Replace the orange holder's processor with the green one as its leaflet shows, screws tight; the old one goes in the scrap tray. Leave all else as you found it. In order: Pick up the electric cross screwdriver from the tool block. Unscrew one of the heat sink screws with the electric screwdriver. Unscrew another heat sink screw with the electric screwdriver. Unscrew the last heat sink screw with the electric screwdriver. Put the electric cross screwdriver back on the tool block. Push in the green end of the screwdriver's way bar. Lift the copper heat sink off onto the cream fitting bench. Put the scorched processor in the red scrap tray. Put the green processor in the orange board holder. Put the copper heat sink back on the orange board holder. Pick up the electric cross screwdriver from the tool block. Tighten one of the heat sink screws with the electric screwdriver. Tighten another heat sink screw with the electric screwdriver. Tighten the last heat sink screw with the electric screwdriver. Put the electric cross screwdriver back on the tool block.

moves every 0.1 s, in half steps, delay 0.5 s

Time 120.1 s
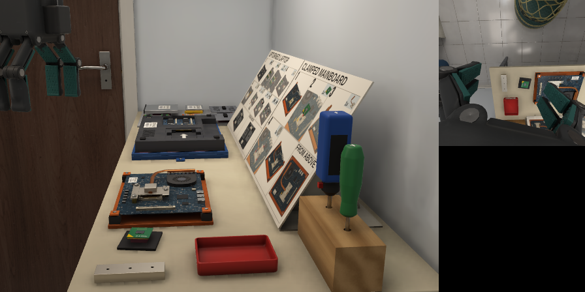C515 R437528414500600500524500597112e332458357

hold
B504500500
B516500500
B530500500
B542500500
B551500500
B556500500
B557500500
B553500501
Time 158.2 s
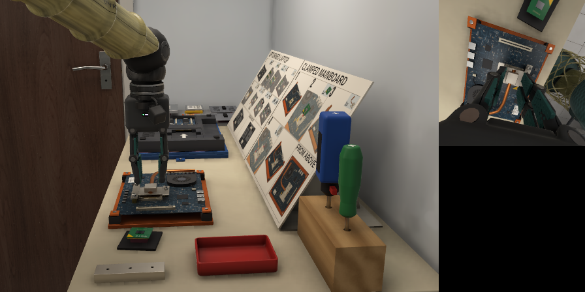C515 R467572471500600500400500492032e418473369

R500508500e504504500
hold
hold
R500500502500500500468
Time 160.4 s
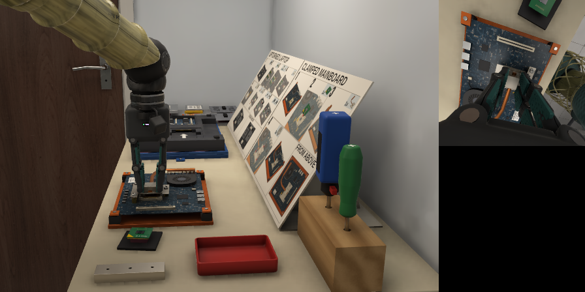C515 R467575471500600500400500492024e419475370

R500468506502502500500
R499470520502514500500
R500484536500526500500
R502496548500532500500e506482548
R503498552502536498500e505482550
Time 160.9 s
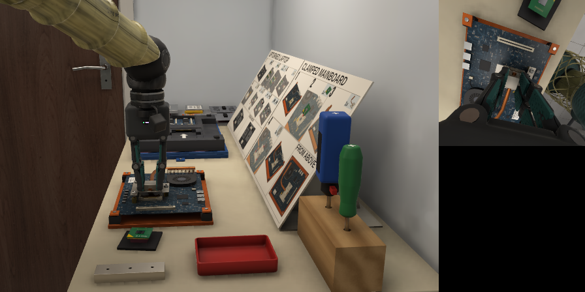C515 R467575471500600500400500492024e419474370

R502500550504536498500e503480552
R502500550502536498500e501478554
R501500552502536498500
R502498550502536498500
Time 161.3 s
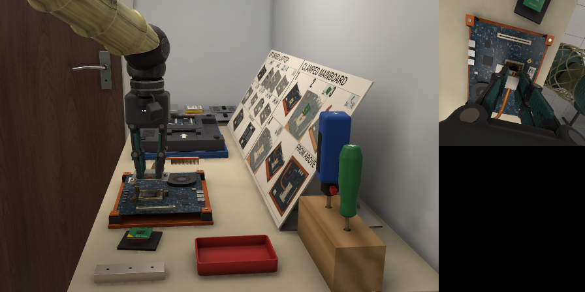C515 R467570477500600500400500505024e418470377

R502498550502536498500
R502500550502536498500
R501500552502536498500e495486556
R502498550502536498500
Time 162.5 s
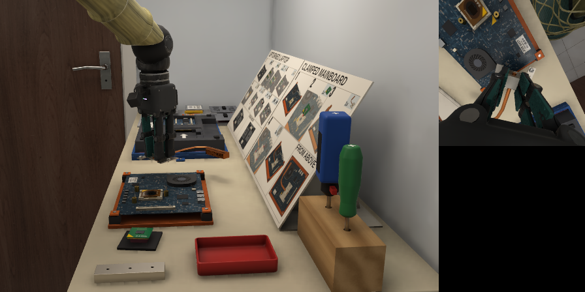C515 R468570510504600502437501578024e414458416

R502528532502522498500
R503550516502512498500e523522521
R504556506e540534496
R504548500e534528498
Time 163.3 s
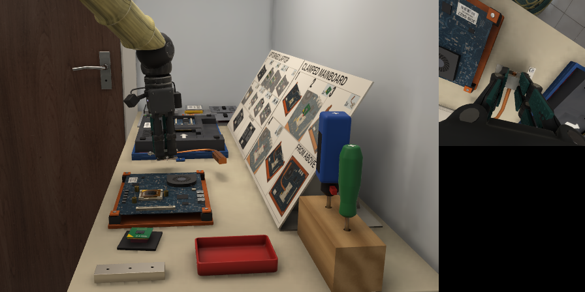C515 R468577527506600502475500597024e415460436

Re502502502
hold
hold
hold
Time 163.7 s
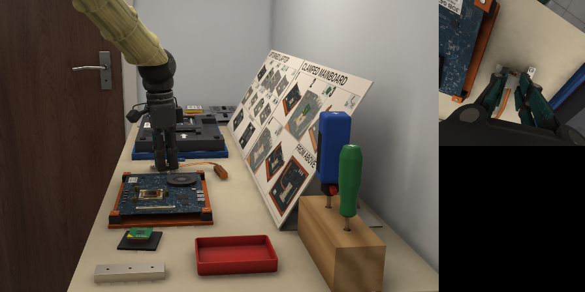C515 R469584527507600502475499597024e417462437

R500500500
hold
hold
hold
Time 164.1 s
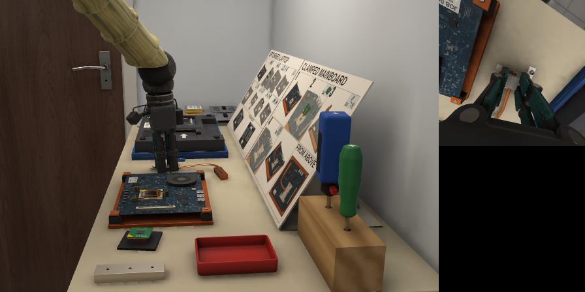C515 R469584527507600502475499597024e417462436

hold
hold
hold
hold
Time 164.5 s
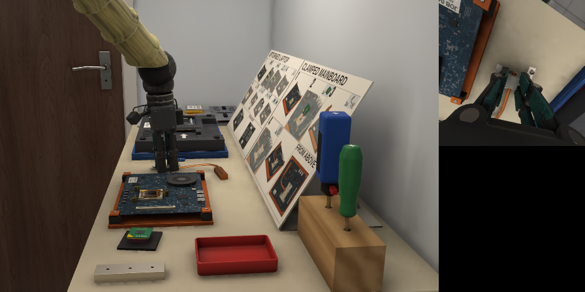C515 R469584527507600502475499597024e417462436

R500500500500500500510
R500500500500500500508
hold
hold
hold
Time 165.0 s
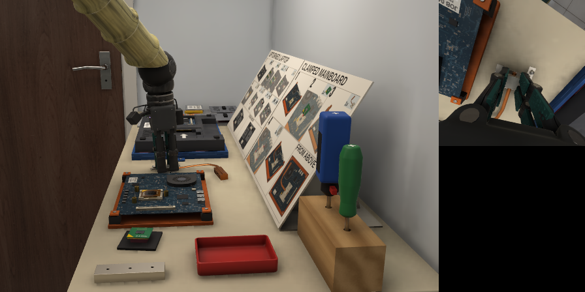C515 R469584527507600502475499597024e417462436

hold
R500488500
R500472500
R500452498
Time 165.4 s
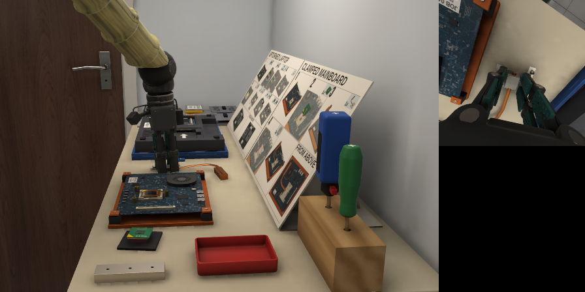C515 R469584527507600502475499597032e417462437

R500440490500502498500
R499438470500504494500e468468464
R499448448500504490504
R500466424503506486500
R501484408503508484504
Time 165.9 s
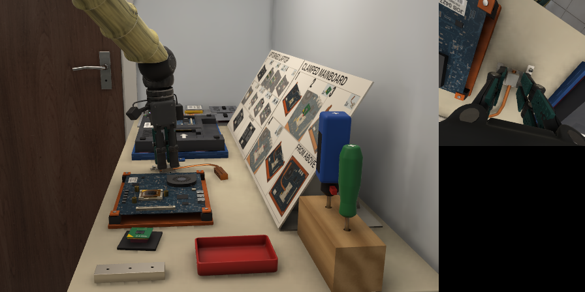C515 R469579527507600502474499597032e415460435

R501492402501508482500e441458447
R501492402501510482503e438462451
R499492404503510482500e432462459
R499492404501508482503e430464466
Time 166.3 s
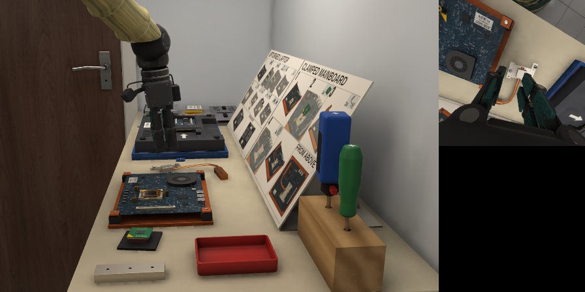C515 R469568516514599503478500598036e406452425

R501492404501508482500e429466472
R501496408501508482500e433470481
R500510424501508486500
R499526446500506490500
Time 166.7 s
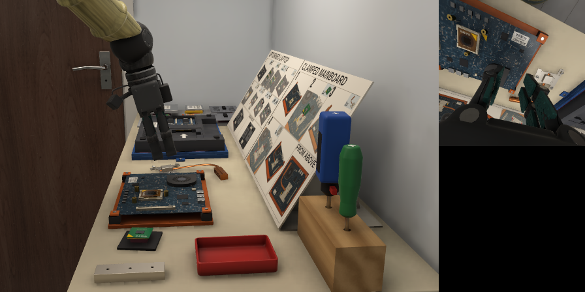C515 R470566495528596504485500599042e393443414

R501534472
R500530490498502498500
R500518498
R500506500
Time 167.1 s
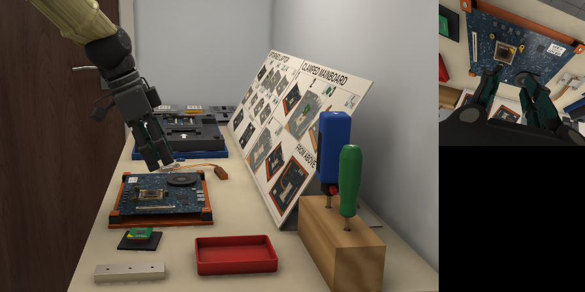C515 R470566475540592504490499600045e380437409

hold
hold
R500508500
R500514502
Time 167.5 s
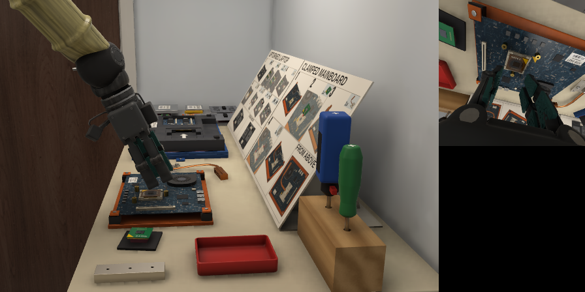C515 R470572471542591503492500600045e378437415

R500516502
R500514502
R500512500
R500510500
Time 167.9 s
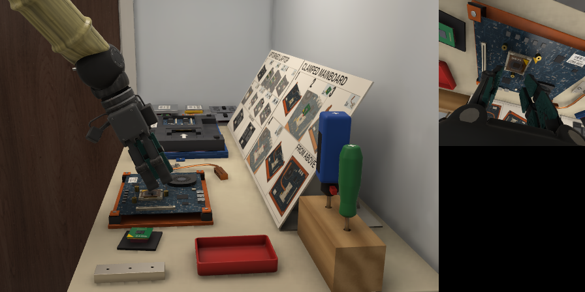C515 R470573471542591503492500600045e379437416

hold
hold
R500500500500500500490
hold
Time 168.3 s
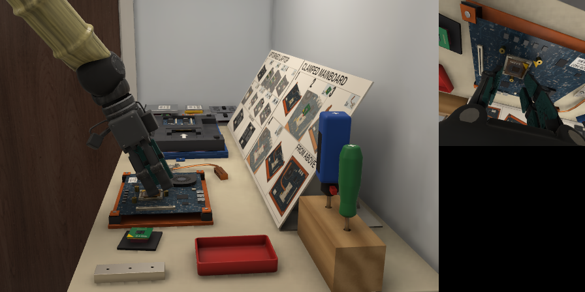C515 R470576471542591503492500600045e380437419

hold
hold
hold
R500500500500500498497
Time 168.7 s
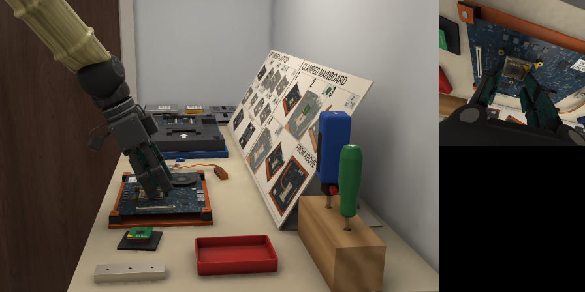C515 R470577471542591503492500600045e380437420

hold
hold
R502502500
hold
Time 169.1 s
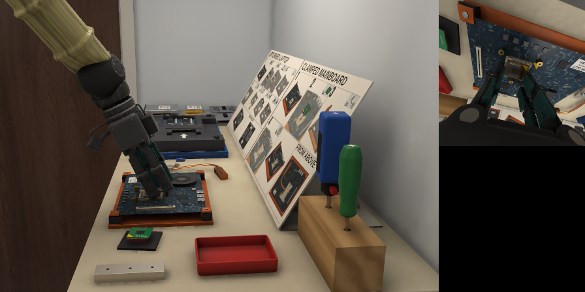C515 R470577472542591503492500600037e380437420

hold
R500496500
R500490500
R500476500e498498466
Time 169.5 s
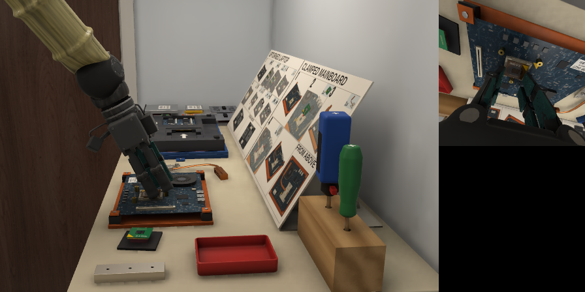C515 R470577471543590504492500600037e379437421

R500462500500498500500e495498450
R506450492500494500500e491500433
R511446485500486500500e494504416
R517464473500476500500
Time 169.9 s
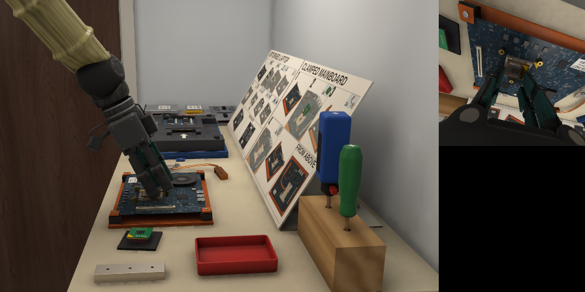C515 R470576471543590504492500600037e379437420

R526488461500468500500
R530500457500464502500
R530500457500462502500
R528498455502462500500
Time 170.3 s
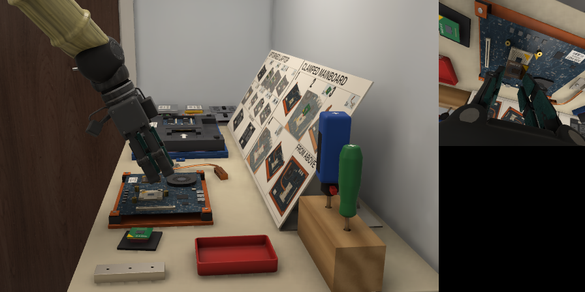C515 R472566470542590506487500599037e378437405

R528498457502462498500
R528500455500462500500e530578383
R528500457500462500500e529584391
R530500457500464500500e525584401
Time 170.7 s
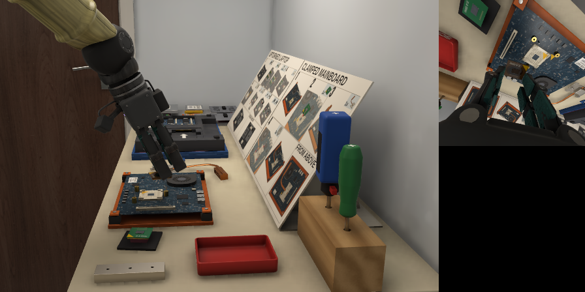C515 R478564461539591516461500592037e386446379

R528498457500464500500e522580415
R528498457500462500500
R528500457500462500500
R528500457502462500500
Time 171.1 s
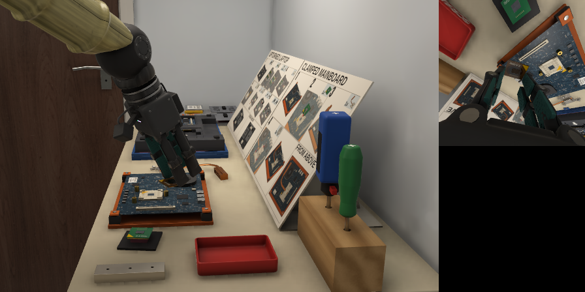C515 R484564451533591527436500577037e393462354

R528498457502462498500
R528500455500462498500
R528500457500464500500
R530500457500464500500
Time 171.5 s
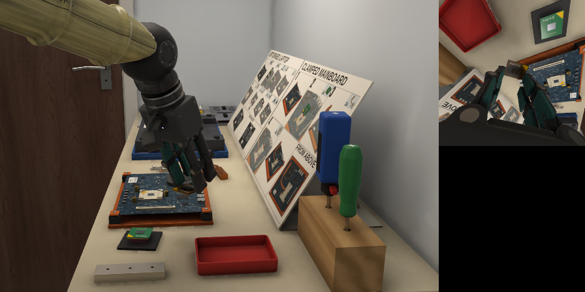C515 R490564442523591535417500556037e398479337

R528498457500462500500e523552483
R528500457500462500500e525548487
R528504459500464500500e524538495
R524520465500470500500e522534497
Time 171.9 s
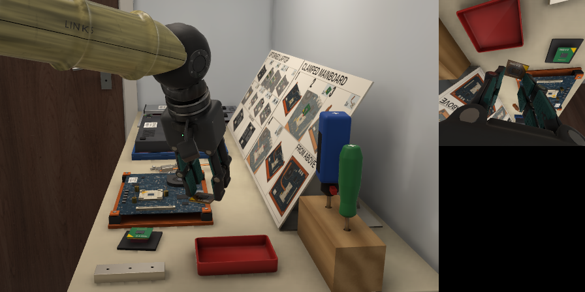C515 R497564432513590541405500531037e401493329

R515540475500478500500e520534497
R509546486e514528497
R502540498498496500500e506518496
R500522502
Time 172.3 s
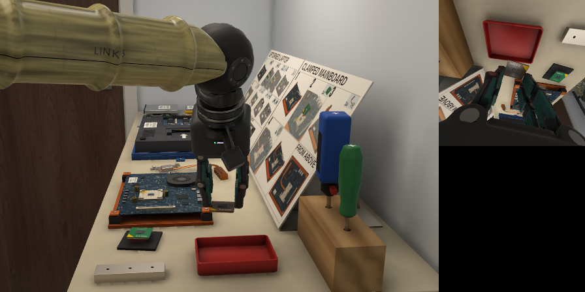C515 R503564422501590543400500503037e407503326

hold
hold
hold
hold
